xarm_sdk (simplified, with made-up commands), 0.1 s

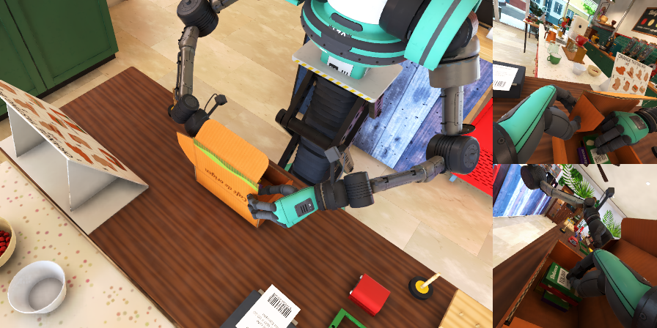R 454 -16 948, 3 45 -89, 4 89 45, 0, tips 16 48 121, 25 52 126, 6 51 125, -10 43 56, -22 42 51. L 509 79 1026, -3 -86 -50, -100 2 1, 11, tips 15 -40 120, 23 -66 124, 6 -66 122, -10 -40 63, -21 -39 57. Base. Camera 913 310 1750, -50 -34 -80, -63 78 6
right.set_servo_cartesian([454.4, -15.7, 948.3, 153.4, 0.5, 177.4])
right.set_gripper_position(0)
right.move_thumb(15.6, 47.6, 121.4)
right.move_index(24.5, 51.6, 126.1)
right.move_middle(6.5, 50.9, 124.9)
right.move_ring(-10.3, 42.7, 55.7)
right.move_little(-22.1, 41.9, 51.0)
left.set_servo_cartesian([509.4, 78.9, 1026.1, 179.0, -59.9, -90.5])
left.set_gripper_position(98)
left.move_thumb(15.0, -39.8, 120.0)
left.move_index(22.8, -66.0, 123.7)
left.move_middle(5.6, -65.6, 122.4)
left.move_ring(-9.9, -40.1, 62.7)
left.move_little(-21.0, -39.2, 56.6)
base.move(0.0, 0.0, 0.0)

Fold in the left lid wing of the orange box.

right.set_servo_cartesian([454.1, -16.7, 938.5, 154.0, 0.1, 177.5])
right.move_thumb(16.0, 53.5, 119.2)
right.move_index(21.7, 42.8, 122.8)
right.move_middle(5.6, 43.3, 121.7)
right.move_ring(-10.6, 42.2, 56.1)
right.move_little(-21.7, 41.9, 51.0)
left.set_servo_cartesian([510.6, 75.0, 1027.8, 178.9, -60.0, -90.4])
left.set_gripper_position(0)
left.move_thumb(17.0, -48.8, 118.0)
left.move_index(21.8, -58.0, 122.7)
left.move_middle(5.6, -58.6, 121.3)
left.move_ring(-10.0, -40.1, 60.5)
left.move_little(-20.0, -40.2, 54.6)
base.move(0.0, -0.1, 0.0)
